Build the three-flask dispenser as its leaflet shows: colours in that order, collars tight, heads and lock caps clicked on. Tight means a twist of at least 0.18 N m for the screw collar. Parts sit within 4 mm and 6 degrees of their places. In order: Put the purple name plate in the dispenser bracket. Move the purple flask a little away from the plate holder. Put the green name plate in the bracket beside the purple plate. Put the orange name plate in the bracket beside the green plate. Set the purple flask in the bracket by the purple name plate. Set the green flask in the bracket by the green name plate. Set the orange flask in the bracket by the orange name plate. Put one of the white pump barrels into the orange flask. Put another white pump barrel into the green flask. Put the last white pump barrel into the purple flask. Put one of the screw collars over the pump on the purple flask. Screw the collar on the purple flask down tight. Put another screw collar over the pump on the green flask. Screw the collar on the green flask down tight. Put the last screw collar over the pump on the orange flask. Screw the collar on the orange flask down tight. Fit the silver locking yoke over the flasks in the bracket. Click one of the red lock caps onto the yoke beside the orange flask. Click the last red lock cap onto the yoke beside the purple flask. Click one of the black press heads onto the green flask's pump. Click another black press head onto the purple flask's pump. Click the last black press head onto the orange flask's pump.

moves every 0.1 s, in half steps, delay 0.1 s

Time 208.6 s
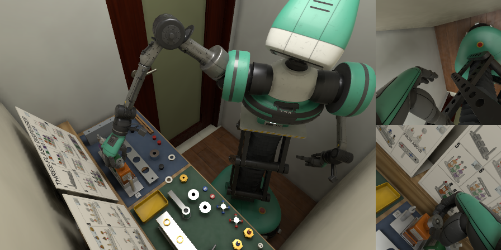C550 R425707378501600499441499419024t515525624i524563625m507564625r490543556l478541551e481594429 L643755410435556551430429488096t515512623i521394624m504394625r487393622l472396602e678683461

R497498502496500505500
R496498505497500507500e487516558
R503502505498500504500e486524563
R504502512497500502500e485540591
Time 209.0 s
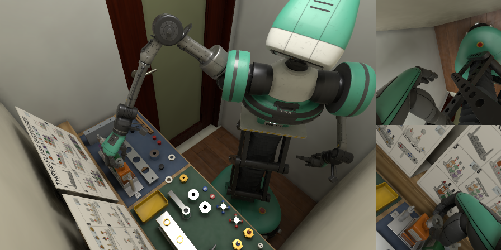C550 R425707379497600497441496419024t515525624i524563625m507564625r490543556l478541551e479597440 L643755410435556551430429488096t515512623i521394624m504394625r487393622l472396602e678683461

R504502512497500502500e484562613
R504504499495500506500e485582608
R505506494492498510500e493578585
R505502497489500512500e502562567
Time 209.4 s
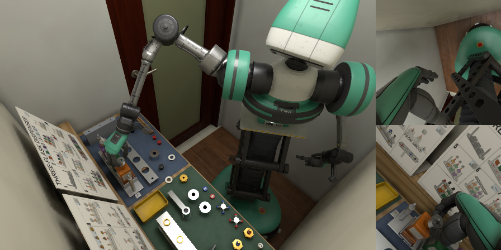C550 R426709380493599493442490419024t515525624i524563625m507564625r490543556l478541551e476612461 L643755411435556551430429488096t515512623i521394624m504394625r487393622l472396602e678683461

R507502500490500507500
R502502499
R499504498t504520494
R498502497
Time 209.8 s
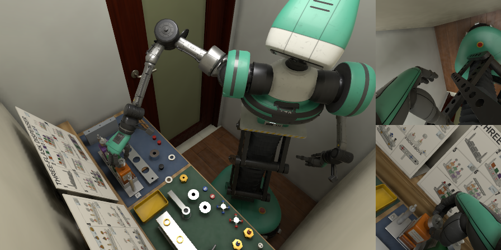C550 R427709379490599489442485420024t515525624i524563625m507564625r490543556l478541551e476617466 L643755410435556551430429488096t515512623i521394624m504394625r487393622l472396602e678683461

R494498495503500498500
R492498491507500495500
R494500492508500494500
R498500494510500493500
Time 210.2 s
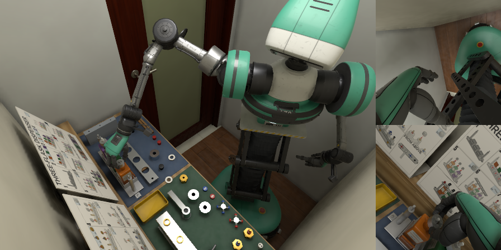C550 R425710378493600493442491419024t516525624i524564626m507564625r490543556l478541551e475613460 L643755410435556551430429488096t515512623i521394624m504394625r487393622l472396602e678683461

R499502496508500494500e497480471
R501504497505500497500e497494485
R498504501508500494500t501521493m499491496e496492481
R497504502515502490500t502524493i498487496m499490496e495498482
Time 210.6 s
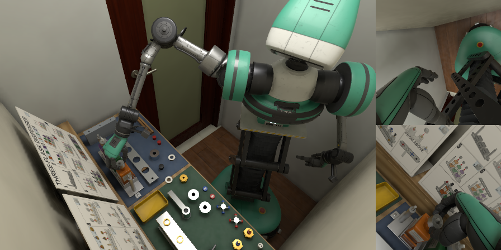C550 R425710378497600498441497419024t516525624i524564626m506564625r490543556l478541551e475609454 L643755410435556551430429488096t515512623i521394624m504394625r487393622l472396602e678683461

R500504500512512492500t502526491i498485495m499488495e497498485
R503504501505528497500t503528491e499500496
R502504503501538502500e498510511
R499502503498546504500i497485495
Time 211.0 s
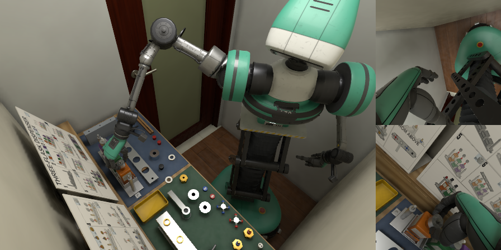C550 R426710378501600503428503430023t516526624i524563625m505564625r490543556l478541551e474610454 L643755410435556551430429488096t515512623i521394624m504394625r487393622l472396602e678683461

R498502504498566504500
R497502502498586504500
R496502498497594502500
R497502495498598501500
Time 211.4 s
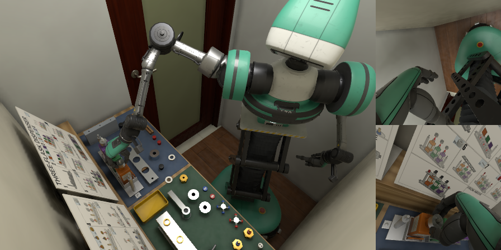C550 R425710378500600501402500480023t516526624i524563626m505564625r490543556l478541551e471617454 L643755410435556551430429488096t515512623i521394624m504394625r487393622l472396602e678683461

R496504498500602500500
R498506501502606499500
R499506503503608501500
R499506503501602502500
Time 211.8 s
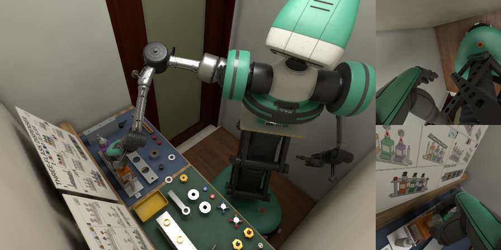C550 R425711379500600500416500554023t516526624i524564626m505564625r490543556l478541551e465635444 L643755410435556551430429488096t515512623i521394624m504394625r487393622l472396602e678683461

R501506502501588502500
R502502499500568500500t502527491
R502502499502538499500
hold
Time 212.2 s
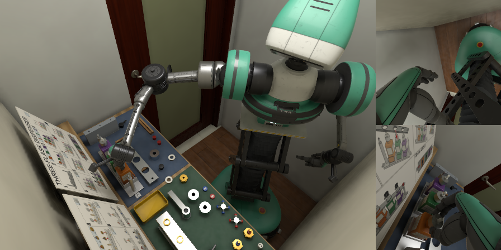C550 R425712379500600501451500587023t515526624i524564626m505564625r490543556l478541551e464649435 L643755410435556551430429488096t515512623i521394624m504394625r487393622l472396602e678683461

hold
R498502501498500501500t502525492i498486495m500489495
Rt501511497i499493498m500495498
R500500500500500500500t500499500i500501500m500501500
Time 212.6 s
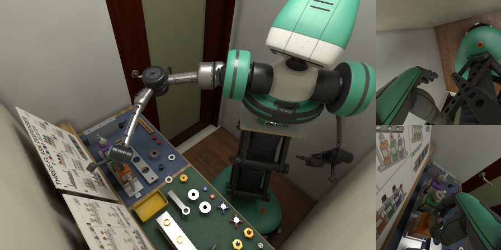C550 R425712379500600500452500588023t515526624i524563625m505564625r490543556l478541551e464649435 L643755410435556551430429488096t515512623i521394624m504394625r487393622l472396602e678683461

R500500500500494500500
R497502499500462500500t500499500i500502500m500502500
R498500501500428500500t500499500i500502500m500502500
R501498502500408500500t500497500i500504500m500504500
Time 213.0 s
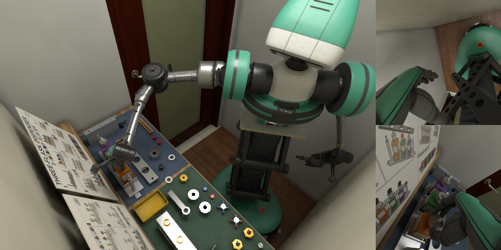C550 R425712379500600501430499572029t515523624i524566626m505567625r490543556l478541551e464642440 L643755410435556551430430488096t515512623i521394624m504394625r487393622l472396602e678683461

R501498502499400498500t500496500i500507500m500506500r500498504l500499502e513406557
R500498500499396498500t500497500m501505500l500498505
R500498500497396499500t500499500r500498507l500499504
R500498500497394499500t500502500i499501500r500500504
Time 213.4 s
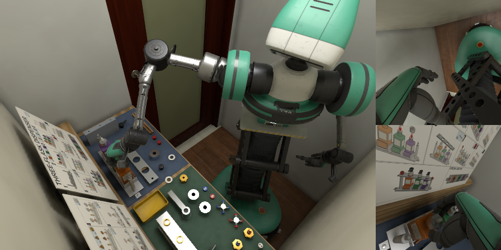C550 R425712379500600501400500505038t515520624i524572626m506572625r490541560l478540555e468623451 L643755410435556551430429488096t515512623i521394624m504394625r487393622l472396602e678683461

R500500500497396499500r500500502l500500502
R500498500497408499500r500500502
R501500502499420498500
R500500500499430498500r500500502l501500502
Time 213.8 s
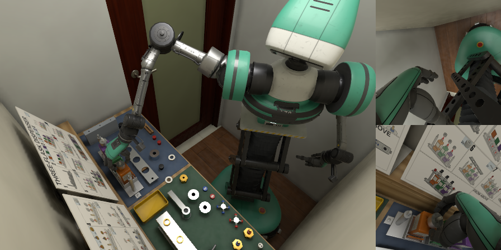C550 R426713379501600502420502440036t515522624i523573626m506572625r490541564l478540557e473613455 L643755410435556551430429488096t515512623i521394624m504394625r487393622l472396602e678683461

R499498498497446499500r500500502
R496496498497462502500e501492494
R494496499498468501500r500499501l500500501
R497498499498468501500r500499501l500499501
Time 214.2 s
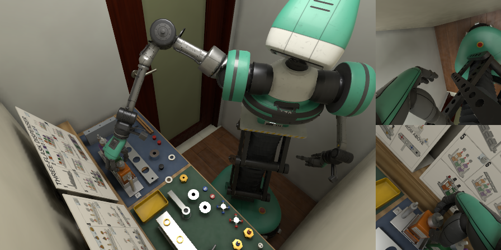C550 R425712379500600501444501417036t515522624i523573626m506572625r490541566l479540559e473611455 L643755410435556551430429488096t515512623i521394624m504394625r487393622l472396602e678683461

R503502501499466498500
R503500501500468500500i500499500
R500500500500458500500t500504500i500494500m500495500
R500500500500442500500
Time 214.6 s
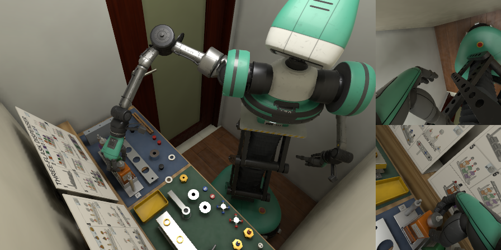C550 R425713379500600501467501406034t515522624i523571626m506572625r490540566l478539560e472623463 L643755410435556551430429488096t515512623i521394624m504394625r487393622l472396602e678683461

R502500499500430500500t500504500i500494500m500495500
R502500499498438501500t500504500m500495500
R500500500498456501500t500499500i500499499m500495500
R500500500500502500500m500495500
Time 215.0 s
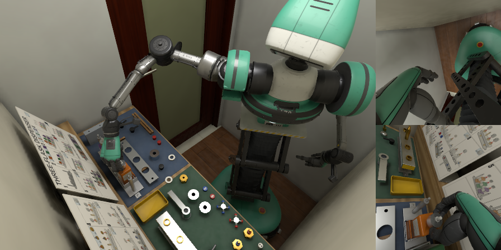C550 R425713379500600501509500400027t515525625i524568626m506565625r490540566l478539560e470633462 L643755410435556551430429488096t515512623i521394624m504394625r487393622l472396602e678683461

R500502500503552501500m500495500
R501500502501568502500t500503500m500499500
R503498501498556501500t501516497i499494499m500495498r500500498l500501499
R500498500500544500500t502526492i499488497m500491495r500500497l501500497
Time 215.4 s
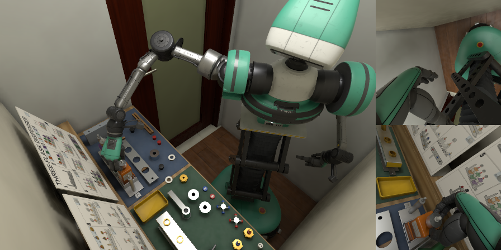C550 R426713379500600501471501404024t514526624i523567625m506561625r490540566l478539559e472625463 L643755410435556551430429488096t515512623i521394624m504394625r487393622l472396602e678683461

R499500498500540500500t504530489i498484495m499487493l501501497
R499500498500540500500t504522493i498485496m499490495r500500497e505432455
R500498500500540500500t503517495i498484496m500495499r500500497l501500498e507428439
R504500499500536500500t504517495m500497500r500500497l500500498e507444447
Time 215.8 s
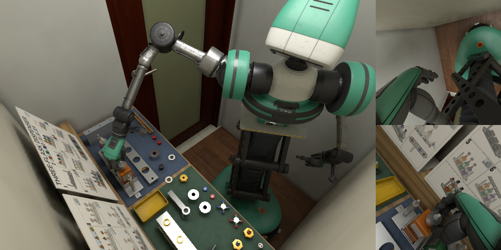C550 R425713379500600501444501417017t514530623i524568626m506556623r490540562l479540556e473612455 L643755410435556551430430488096t515512623i521394624m504394625r487393622l472396602e678683461

R506500498500532500500r500500497l500500498
R502500499502530499500t505520494i497484495m500496498r500500497l500500498
R498502501500532500500t505522492i496482494m500495497l500501498
R497502502500532500500t505518495i497484495m500497499r500501498l500501498
